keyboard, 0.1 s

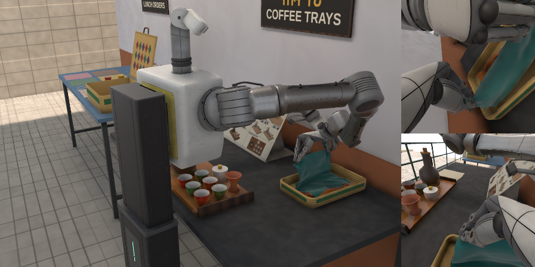R 370 692 1474, -42 88 -21, -45 0 89, 0, tips 18 45 135, 26 52 135, 6 51 136, -11 51 132. L 527 698 1577, 36 91 19, -45 0 89, 0, tips 17 -44 135, 25 -54 136, 7 -52 136, -11 -51 131. Base. Camera 828, -1 36 93, 100 4 0

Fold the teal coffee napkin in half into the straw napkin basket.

R> r5 s1 L> d1 r5 s1
